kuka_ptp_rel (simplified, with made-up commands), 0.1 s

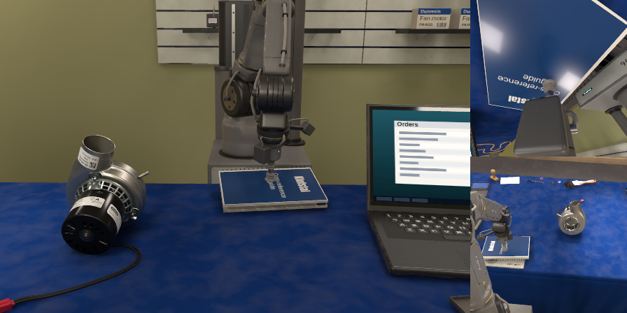R joints -34 21 -29 121 13 51 44, 417 51 38, -17 -2 -98, -72 -68 14, 0. Torso joints 345. Camera 1365 -17 355, -96 -1 -27, -1 100 0

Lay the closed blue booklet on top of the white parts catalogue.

PTP_REL {A1 -0.93, A2 -1.11, A3 -0.20, A4 2.07, A5 0.09, A6 -2.45, A7 1.87}
